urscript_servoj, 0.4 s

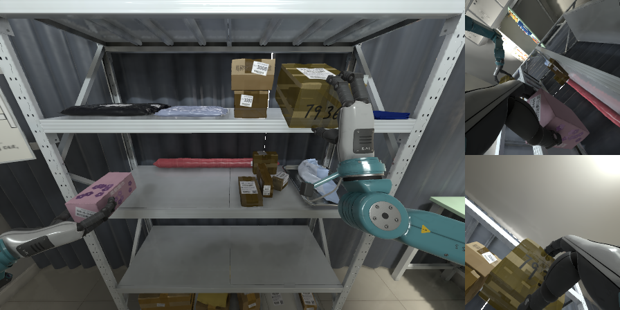R joints 77 56 -68 130 -58 -68 100, 491 -200 404, 94 5 33, -33 0 94, 95, tips 15 -15 122, 21 95 125, 4 95 126. L joints -17 54 31 122 -55 31 30, 470 364 152, 100 -1 9, 1 100 0, 69, tips 16 -6 125, 21 -89 126, 4 -90 125. Torso joints 380. Base. Head 0 22. Camera 138 0 425, 93 0 -37, 0 -100 0
servoj([1.3441, 0.9792, -1.1782, 2.2765, -1.0181, -1.1795, 1.7433]) # right
rq_move(2) # right
set_thumb([0.015, -0.015, 0.122]) # right
set_index([0.021, 0.095, 0.125]) # right
set_middle([0.004, 0.095, 0.126]) # right
servoj([-0.3014, 0.9400, 0.5348, 2.1236, -0.9584, 0.5392, 0.5293]) # left
rq_move(73) # left
set_thumb([0.016, -0.006, 0.125]) # left
set_index([0.021, -0.089, 0.126]) # left
set_middle([0.004, -0.090, 0.125]) # left
set_torso([0.380])
set_base([0.000, 0.000, 0.0000])
set_head([0.0015, 0.3789])

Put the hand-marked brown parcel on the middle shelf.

servoj([1.5026, 0.8928, -1.1596, 2.0135, -0.6608, -0.9679, 1.7019]) # right
rq_move(41) # right
set_thumb([0.013, 0.007, 0.125]) # right
set_index([0.020, 0.063, 0.123]) # right
set_middle([0.004, 0.075, 0.125]) # right
servoj([-0.3028, 0.9338, 0.5359, 2.1240, -0.9579, 0.5426, 0.5238]) # left
rq_move(112) # left
set_thumb([0.017, -0.035, 0.121]) # left
set_index([0.021, -0.069, 0.125]) # left
set_middle([0.004, -0.081, 0.124]) # left
set_torso([0.381])
set_base([0.000, 0.000, -0.0001])
